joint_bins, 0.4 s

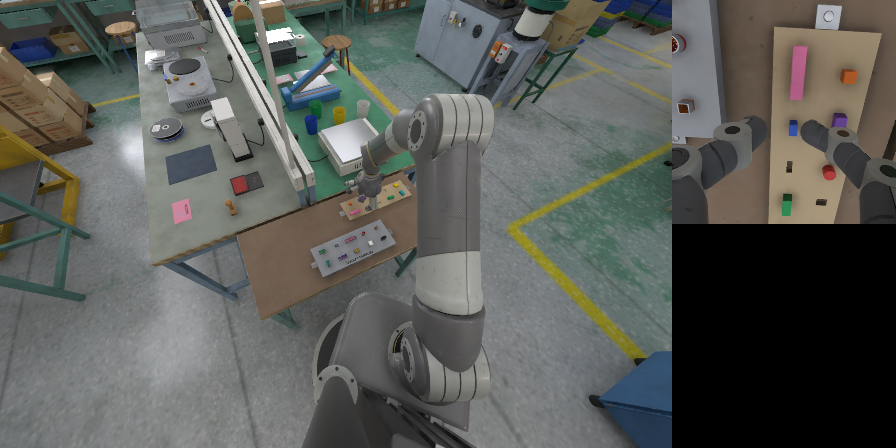R joints -22 48 6 95 -19 44 -25, 579 255 83, -1 -1 -100, 70 72 -1, 27, tips 0 -26 176, 30 124 157, 0 24 178, -30 125 157. Torso joints 832. Base. Head 20 60. Camera 3 180 884, 47 17 -87, 34 -94 0

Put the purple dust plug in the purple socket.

127 154 127 79 122 155 116 45 128 128 128 128 128 128 128 128 128 128 128 128 128 128 128 128 128 128
